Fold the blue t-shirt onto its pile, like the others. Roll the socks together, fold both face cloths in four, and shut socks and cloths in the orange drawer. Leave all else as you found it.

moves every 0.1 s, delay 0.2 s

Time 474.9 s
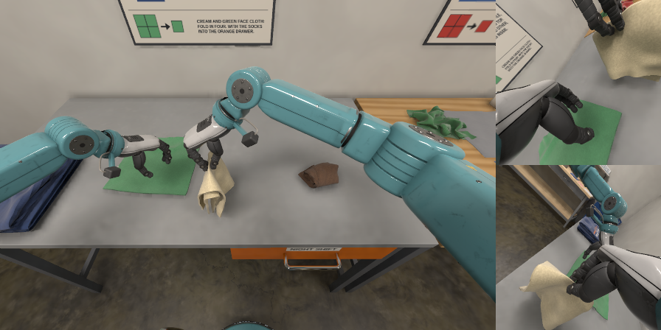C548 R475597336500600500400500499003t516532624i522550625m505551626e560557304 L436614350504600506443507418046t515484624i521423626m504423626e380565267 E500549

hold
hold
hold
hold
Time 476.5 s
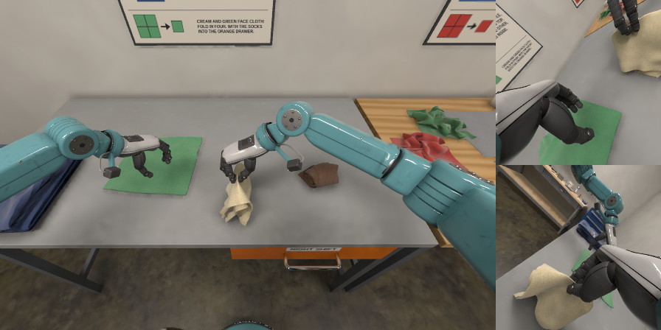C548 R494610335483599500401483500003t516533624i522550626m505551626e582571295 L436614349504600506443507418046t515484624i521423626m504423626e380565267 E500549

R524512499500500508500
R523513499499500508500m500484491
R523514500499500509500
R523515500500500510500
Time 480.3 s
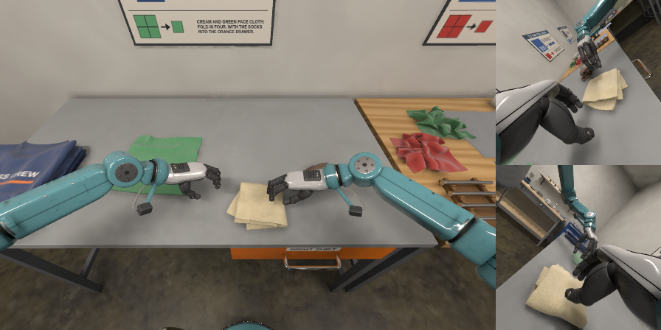C548 R521625327458591504410458511029t515525624i521569625m504569626e607583270 L473624335527596511414529459046t515484624i521423626m504423626e390577271 E500549

R487499485499503495500 L510503496501504499500
R493500492 L506502497501502499500
L502501499
hold
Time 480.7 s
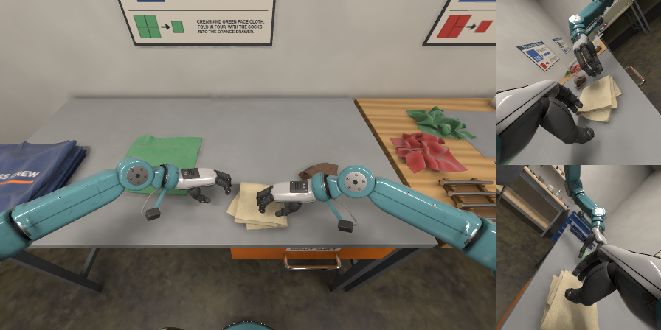C548 R515624319468595505407468516029t515525624i521569625m504569626e608581270 L479625332530595511411532467046t515484624i521423626m504423626e392579271 E500549

R500500500
hold
Rt515506500i501511501m500505501
Rt538524493i503536498m499520504
Rt549543477i505559484m499550499
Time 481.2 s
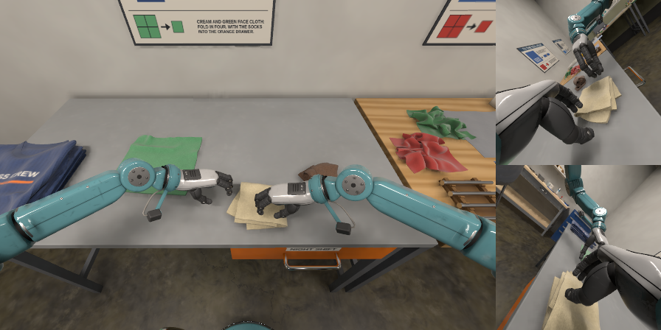C548 R515624319468595505407468516029t516525624i521569625m504569626e608581270 L479626332531594512411533467046t515484624i521423626m504423626e392579271 E500549

Rt535557462i505556475m500573479
Rt503558456m501559473
hold
Rt490516488i500507494m500506495
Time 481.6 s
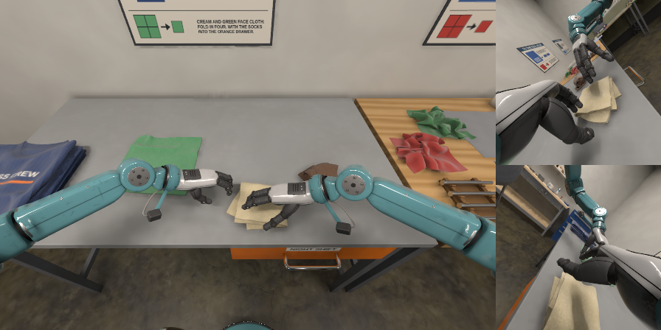C548 R515624319468595505407468516043t571575596i526632608m504634619e608581270 L479626332531594512411533467046t515484624i521423626m504423626e392579271 E500549

Rt496500501i497494506m500491508
Rt497486510i491463524m499457521
Rt489472512i491430527m500413504
Rt477460507i495423514m502410466
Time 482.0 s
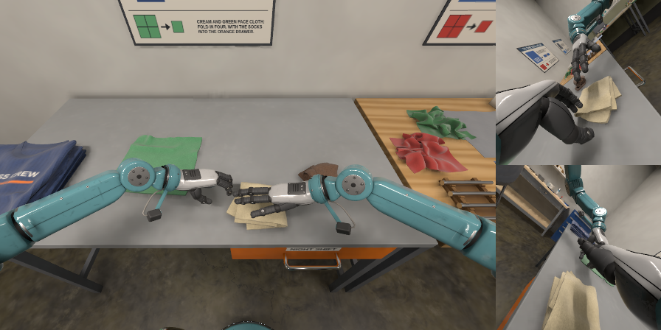C548 R515624319468595505407467516028t559601577i526640602m504647608e608581270 L479626332531594512411533467046t515484624i521423626m504423626e392579271 E500549

Rt469459496i499444500m502443450
Rt477471493i501473496m502482463
hold
Ri500497499
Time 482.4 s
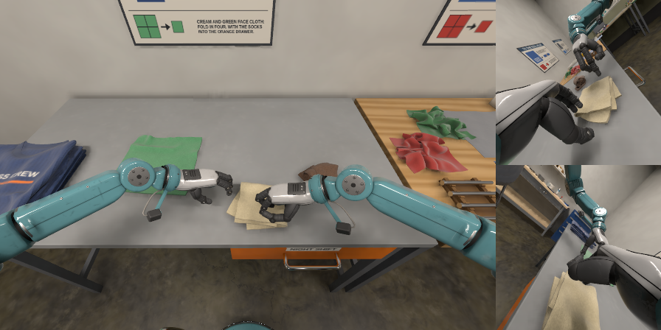C548 R515624319468595505407467516000t531556585i517553626m506545582e608581270 L479626332531594512411533467046t515484624i521423626m504423626e392579271 E500549

Rt498498499i500498499 Li500499500
Rt498498499i500498500 Lt515494501i501490500m500495501
Rt498497499i500498500 Lt541472493i503466494m500482502
Ri500499500 Lt552450477i504448483m500448493
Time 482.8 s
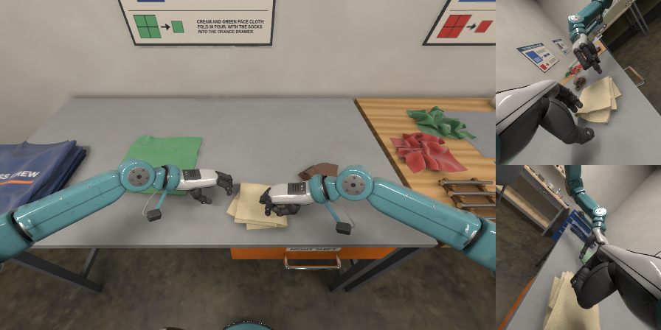C548 R515624319468595505407468516000t523547581i517549625m506544575e608581270 L479626332531594512411533467046t515484624i521423626m504423626e392579271 E500549

Ri500499500 Lt536436460i504452477m500442485
Lt503438456m501454480
Lt486459470i502488490m501478485
Lt490483488i501494494m500489491
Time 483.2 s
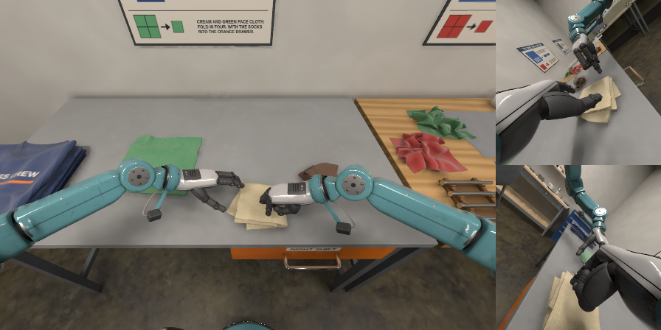C548 R515624319468595505407468516000t521544580i517548625m506544574e608581270 L479626332531595512411533467045t573427596i525367608m504366618e392579271 E500549

Lt496499501i497507507m500501501
Lt497514510i491537524m499539518
Lt487528513i491570527m500588505
Lt475540507i495578514m502592468
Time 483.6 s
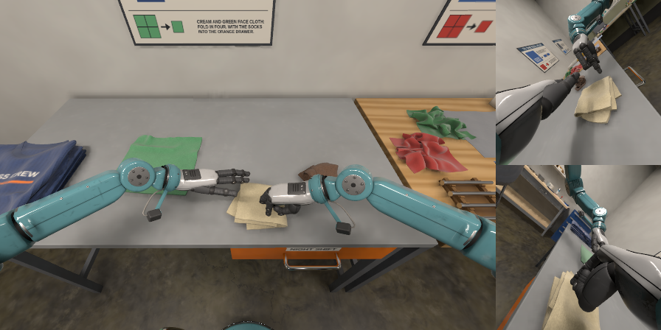C548 R515624319468595505407468516000t521544580i517548625m506544574e608581270 L479626332531594512411533467026t561401578i524364606m504355610e392579271 E500549

Lt468542495i499551502m502559450
Lt477528493
Lt486517494i500506499
Lt495505498i500504499m500501496
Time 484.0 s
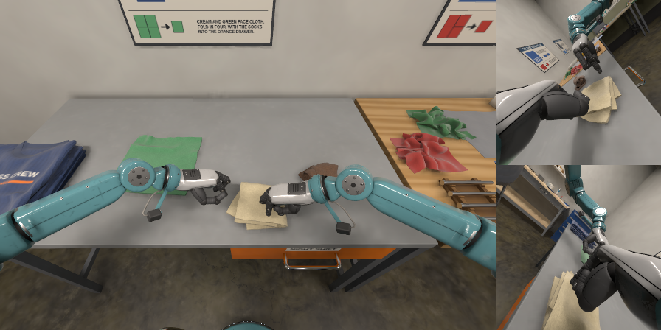C548 R515624319468595505407468516000t521544580i517548625m506544574e608581270 L479626332531594512411533467000t536438587i517442627m506453588e392579271 E500549

R499501500501501500500 L501501500500501500500t499502499
R494507499501503502500e499503499 L505506498500503498500t498502499i501504499
R488514497501504504500 L510512497501504496500
R483520496501506507500 L514518496502506493500i500502499
